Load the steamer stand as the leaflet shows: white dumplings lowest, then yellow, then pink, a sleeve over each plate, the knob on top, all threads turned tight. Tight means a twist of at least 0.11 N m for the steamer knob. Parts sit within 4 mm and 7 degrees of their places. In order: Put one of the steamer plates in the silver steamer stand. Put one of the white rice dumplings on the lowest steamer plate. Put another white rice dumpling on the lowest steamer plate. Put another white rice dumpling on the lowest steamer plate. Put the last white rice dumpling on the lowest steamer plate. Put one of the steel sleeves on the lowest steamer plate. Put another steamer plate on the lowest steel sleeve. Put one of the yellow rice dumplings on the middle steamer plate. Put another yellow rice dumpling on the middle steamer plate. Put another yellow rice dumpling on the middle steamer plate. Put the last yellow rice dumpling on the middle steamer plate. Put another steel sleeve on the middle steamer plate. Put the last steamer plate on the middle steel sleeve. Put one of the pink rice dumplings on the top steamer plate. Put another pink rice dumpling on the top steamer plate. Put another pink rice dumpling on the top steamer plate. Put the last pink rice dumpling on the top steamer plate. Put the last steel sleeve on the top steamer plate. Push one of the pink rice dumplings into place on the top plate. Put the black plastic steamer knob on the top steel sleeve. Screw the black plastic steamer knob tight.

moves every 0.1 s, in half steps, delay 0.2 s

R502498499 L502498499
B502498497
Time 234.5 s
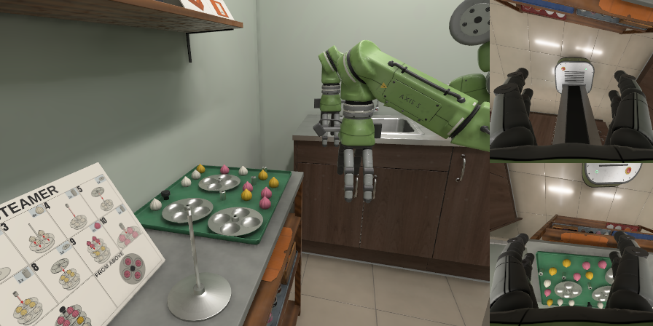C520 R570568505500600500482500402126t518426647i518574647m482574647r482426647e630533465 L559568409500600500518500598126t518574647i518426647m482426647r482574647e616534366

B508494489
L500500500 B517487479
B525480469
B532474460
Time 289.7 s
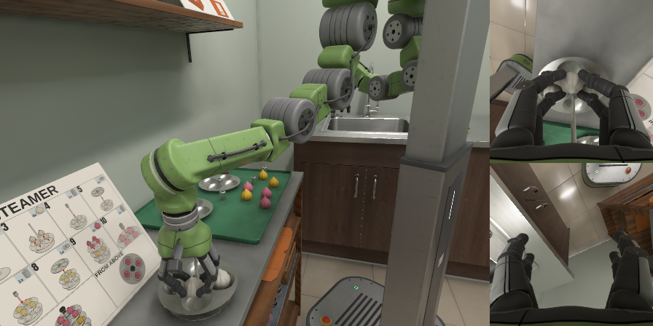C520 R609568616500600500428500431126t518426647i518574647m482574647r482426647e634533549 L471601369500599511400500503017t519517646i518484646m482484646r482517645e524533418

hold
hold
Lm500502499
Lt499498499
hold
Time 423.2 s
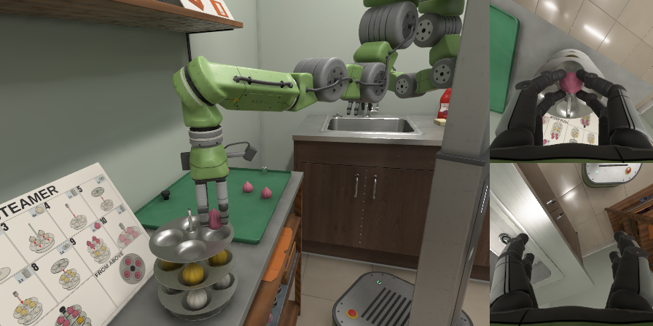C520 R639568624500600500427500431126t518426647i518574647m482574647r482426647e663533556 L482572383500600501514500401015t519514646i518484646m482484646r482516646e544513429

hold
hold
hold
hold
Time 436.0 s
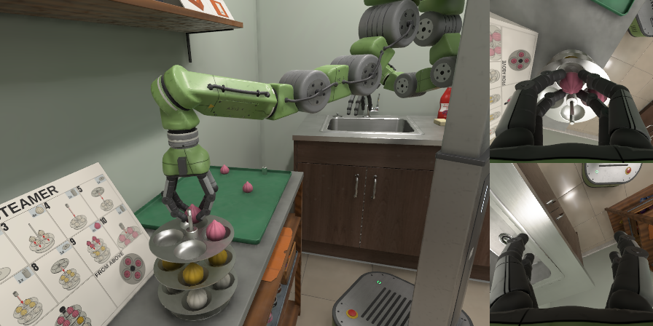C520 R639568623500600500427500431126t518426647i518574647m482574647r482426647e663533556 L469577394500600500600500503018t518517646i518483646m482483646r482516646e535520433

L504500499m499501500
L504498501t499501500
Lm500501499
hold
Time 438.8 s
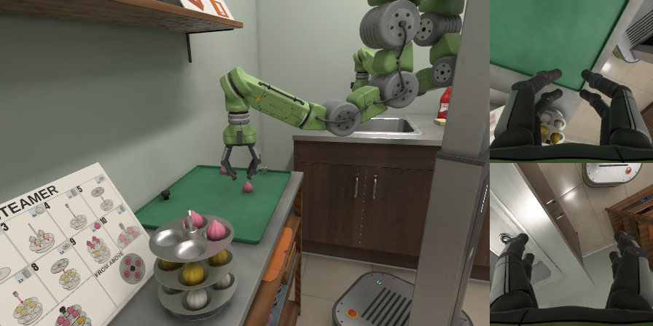C520 R639568624500600500427500431126t518426647i518574647m482574647r482426647e663533556 L498581466499600500600501503029t518522647i518477647m482478646r482522647e569545468

L547532609
L546532607
L543530599
L538528586
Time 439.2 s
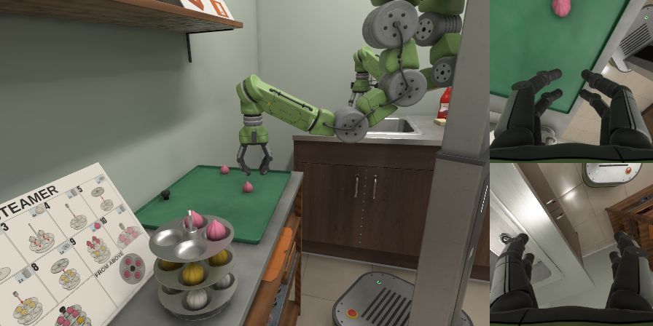C520 R639568624500600500427500431126t518426647i518574647m482574647r482426647e663533556 L507587487499600499600501503029t518522647i518477647m482478646r482522647e578552474

L527520560
L515512534
L507506513
hold
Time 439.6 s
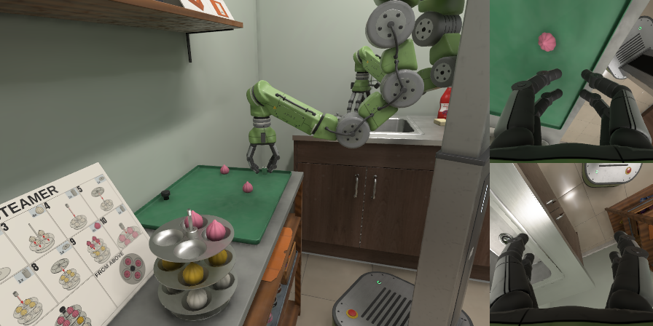C520 R639568624500600500427500431126t518426647i518574647m482574647r482426647e663533556 L513592501500600500600500503029t518522647i518477647m482478646r482522647e581556477

hold
L502498500
hold
B505508500
B514520500
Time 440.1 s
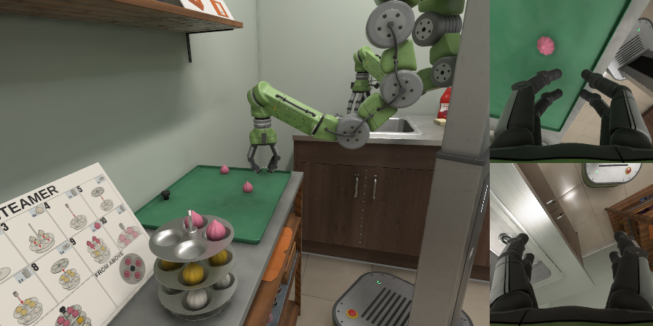C520 R639568624500600500427500431126t518426647i518574647m482574647r482426647e663533556 L513592501500600500600500503029t518522647i518477647m482478646r482522647e581556477

B523532500
B526537500
B524535501
B518525501
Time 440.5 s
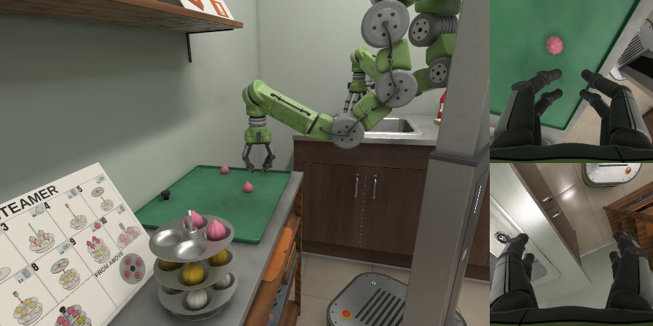C520 R629568622499600500427499431126t518426647i518574647m482574647r482426647e649533554 L502591499499600500600501503029t518522647i518477647m482478646r482522647e566556475

B509511500
hold
hold
hold
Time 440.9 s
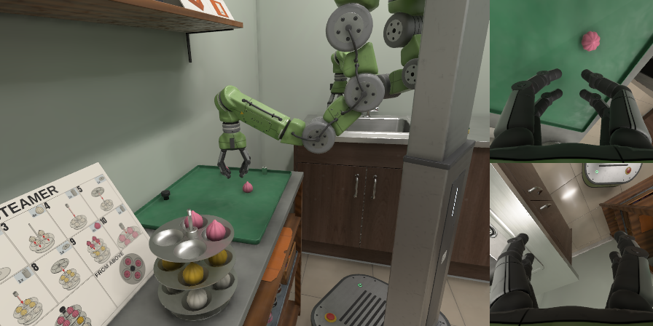C520 R613568620501600500428501431126t518426647i518574647m482574647r482426647e640533552 L487593497501600501600499503029t518522647i518477647m482478646r482522647e559556473

hold
hold
hold
hold
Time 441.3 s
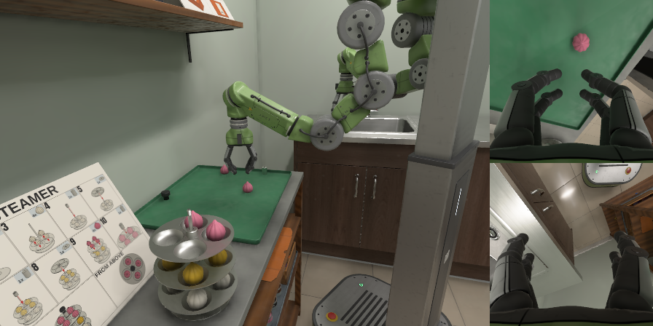C520 R618568621500600500427499431126t518426647i518574647m482574647r482426647e641533553 L492591498499600500600501503029t518522647i518477647m482478646r482522647e559556474

hold
hold
L510502508500518500500t500502500i500498500m500498500r500502500
L510512518500540500500t500503500m500497500r500503500
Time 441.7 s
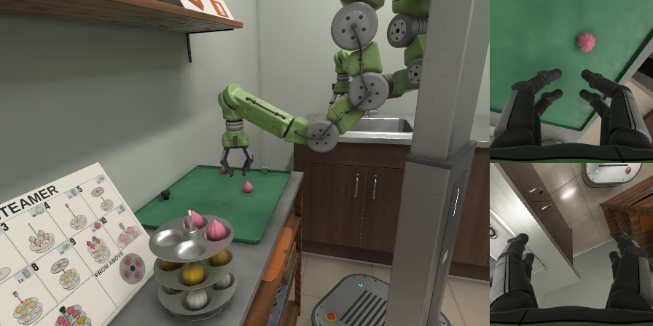C520 R616568620500600500428500431126t518426647i518574647m482574647r482426647e641533553 L490592498500600500600500503029t518522647i518477647m482478646r482522647e558556474

L509516525500562500500
L512514528500580500500
L516512527500588500500
L518512527500590500500
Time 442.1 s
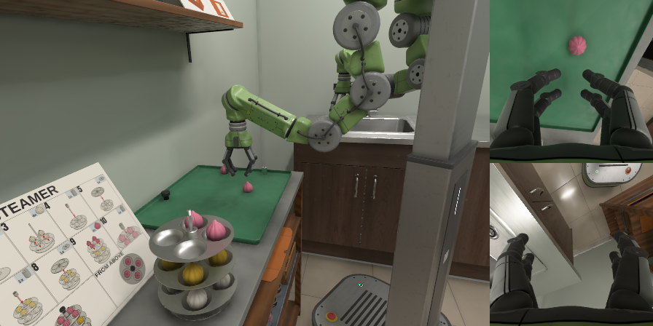C520 R616568621500600500428500431126t518426647i518574647m482574647r482426647e641533553 L492595502500600500595500468034t518525647i518476647m482475647r482525647e560556474

L518512527500592500500
L516512527502590500500
L513516524502580500500
L510520518500564500500
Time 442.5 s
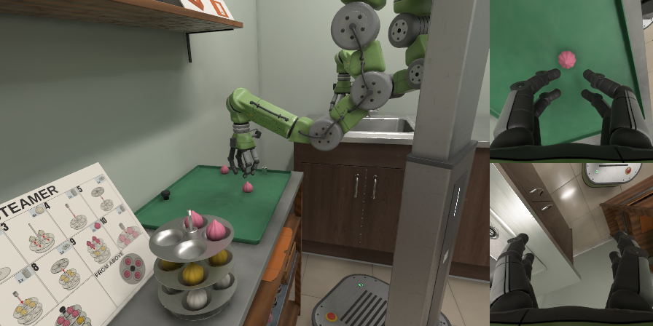C520 R616568620500600500428500431126t518426647i518574647m482574647r482426647e641533553 L495598509500600500552500414034t518525647i518476647m482475647r482525647e561556475

L507524513500542500500
L503524505500520500500
L502516502
Le507478494
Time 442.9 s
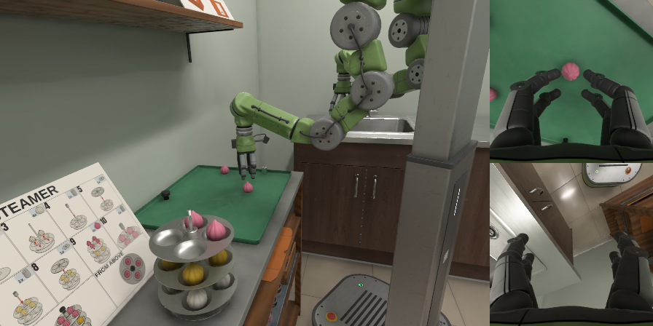C520 R616568620500600500428500431126t518426647i518574647m482574647r482426647e641533553 L497603513500600499511499401034t518525647i518476647m482475647r482525647e562556475

L502498498502500502500
hold
L502500498500500500500
hold
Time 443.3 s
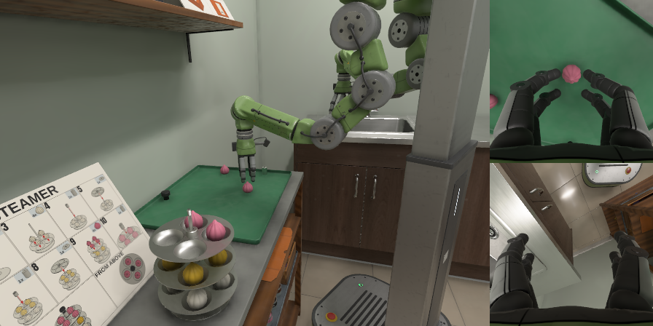C520 R616568620500600500428500431126t518426647i518574647m482574647r482426647e641533553 L497604513500600500511500401034t518525647i518476647m482475647r482525647e563555475

L502498500
hold
hold
hold
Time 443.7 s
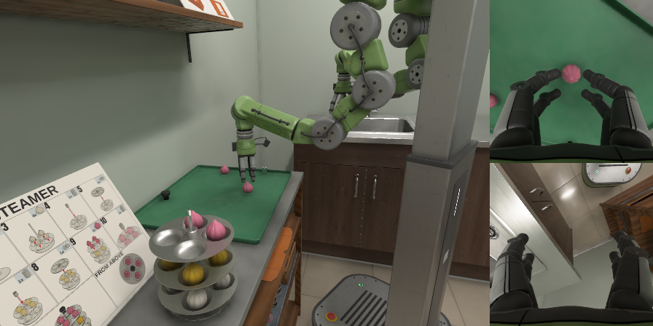C520 R616568620500600500428500431126t518426647i518574647m482574647r482426647e641533553 L497604513500600500511500401034t518525647i518476647m482475647r482525647e563555475

hold
L500500498
L497500496
L497500496
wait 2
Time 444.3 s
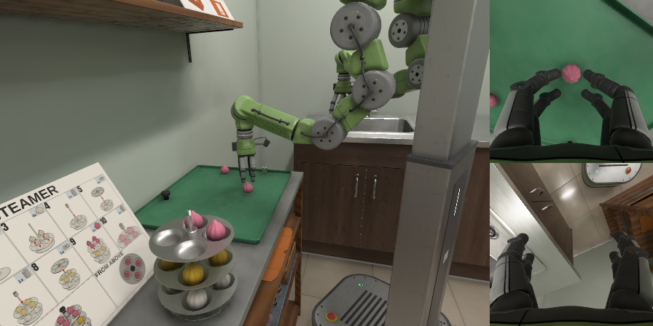C520 R616568620500600500428500431126t518426647i518574647m482574647r482426647e641533553 L497604512500600500511500401034t518525647i518476647m482475647r482525647e563555475

L502522500e504496497
L504542499e505502497
L504542499
L502534500
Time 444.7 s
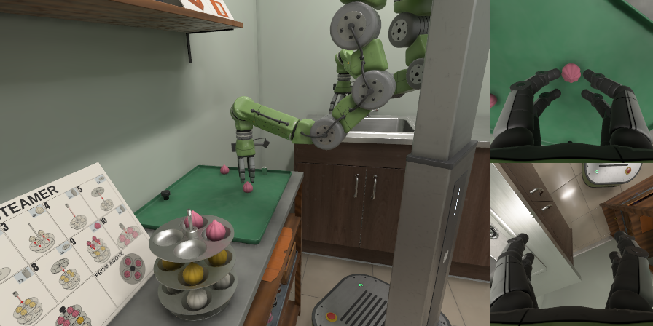C520 R616568620500600500428500431126t518426647i518574647m482574647r482426647e641533553 L497607512500600500511500401034t518525647i518476647m482475647r482525647e563555475

L500518500
hold
hold
L502498498
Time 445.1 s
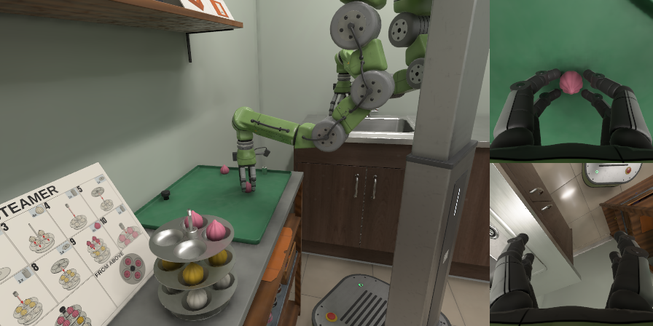C520 R616568620500600500428500431126t518426647i518574647m482574647r482426647e641533553 L497614513500600500511500401034t518525647i518476647m482475647r482525647e563557474

hold
hold
Lt500497500i500504500m500503500r500497500
Lt500491500i500510500m500508500r500491500
Lt500487500i500513500m500512500r500488500
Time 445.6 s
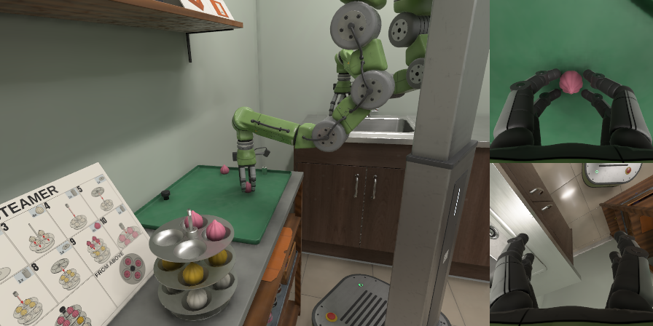C520 R616568620500600500428500431126t518426647i518574647m482574647r482426647e641533553 L497614512500600500511500401033t518525647i518476647m482475647r482525647e564557474

Lt500488500i500506500m500512500r500488500
Lt500499500i500503499m500501500r500498500
Lt500497497i500508496m500505497r500494497
L502496500t500496497i500511495m500507496r500493496
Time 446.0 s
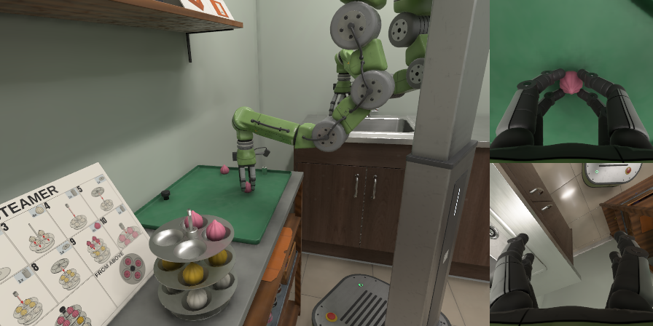C520 R616568620500600500428500431126t518426647i518574647m482574647r482426647e641533553 L497613513500600500511500401018t519515648i518482648m482482648r482517648e564557474

L500476500i500509497
L500452498m500506498
L500440492500502500500i500507498r500494498
L497438484500510500500
